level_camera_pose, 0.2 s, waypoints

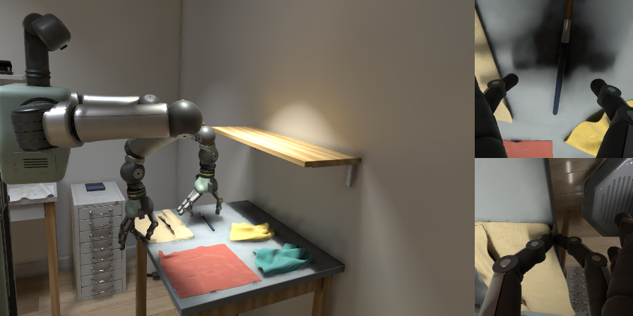R -279 536 1064, 15 99 7, -89 17 -41, 0, tips 0 -10 146, 23 78 145, 0 7 148, -23 78 145. L -96 514 1265, -2 100 0, 92 2 40, 90, tips 0 56 145, 23 -99 133, 0 -52 147, -23 -103 129. Base. Camera 560, 2 22 98, 100 -7 0
R430634516515599507411517459000t500500500i500500500m500500500r500500500 L476629566498600500592502540090t500500500i500500500m500500500r500500500 B500500500

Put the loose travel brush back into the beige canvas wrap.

Rt500528484m500460470r500501500 L476629566498600500592502540075t500494500i500496496m500512495r500501501
